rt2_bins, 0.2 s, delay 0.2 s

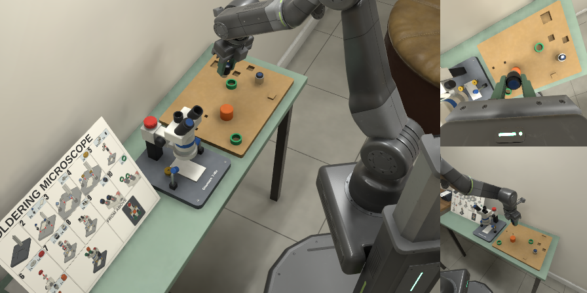R 466 345 193, 15 18 -97, 55 -83 -7, 31. Base. Camera -688 505 1236, 63 -8 -77, -13 -99 -1

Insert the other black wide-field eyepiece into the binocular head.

0 97 139 143 136 122 129 207 128 128 128
